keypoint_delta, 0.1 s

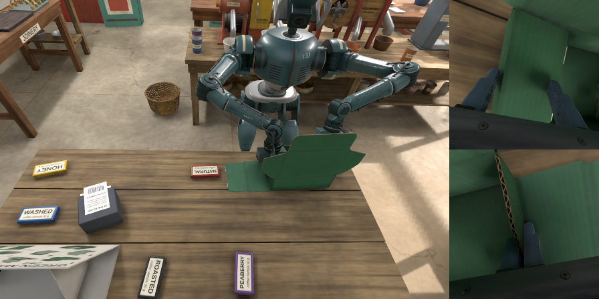R 221 809 617, 2 96 -29, -100 0 -9, 3. L 430 739 656, -12 91 -39, -98 -17 -8, 65. Base. Camera 828, 3 73 68, 100 -5 0

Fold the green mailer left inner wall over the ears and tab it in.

R499516502496499495505499495 L501537497538519507531492506 B500500500
